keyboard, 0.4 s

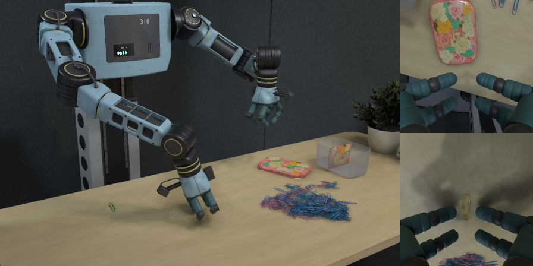R 18 552 997, 29 95 9, -29 0 96, 22, tips 19 -19 109, 19 19 109, -19 19 109, -19 -19 109. L 206 420 1324, 0 100 0, -65 0 -76, 22, tips 19 20 109, 19 -19 109, -19 -19 109, -19 19 109. Camera 554, 0 32 95, 100 -1 0

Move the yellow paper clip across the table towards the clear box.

R> a1 f2
